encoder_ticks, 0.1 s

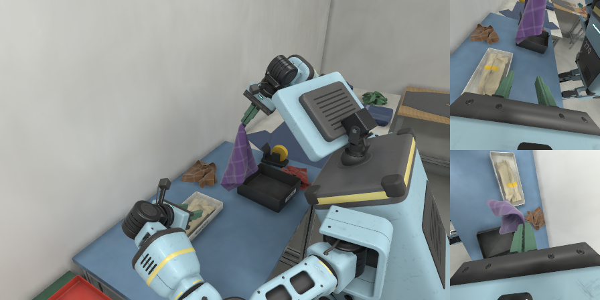R joints 157 14 -76 85 99 -95 -16, 491 8 392, 49 19 -85, 87 -1 50, 2. L joints 113 71 -65 89 143 -86 -66, 494 322 218, -1 -87 -50, -100 0 0, 44. Torso joints 363. Base. Camera 37 838 821, 47 -72 -50, -84 -54 -1
3835,2206,1179,3019,3171,963,1865,2,3331,2857,1309,3059,3680,1075,1296,44,363,0,0,2048

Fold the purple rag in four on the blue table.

3834,2206,1180,3019,3171,963,1865,3,3331,2857,1309,3059,3680,1075,1296,44,363,0,0,2048
